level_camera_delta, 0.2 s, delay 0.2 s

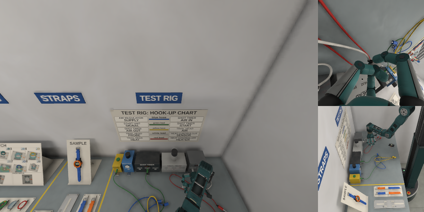R 167 821 285, -60 80 -7, -79 -60 -12, 20, tips 0 29 106, 12 7 136, -11 6 136. Base. Head 0 33. Camera 1668, 0 55 84, 100 0 0

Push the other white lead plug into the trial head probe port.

R500498507502536501485t500500500i488493490m513493490 B500500500
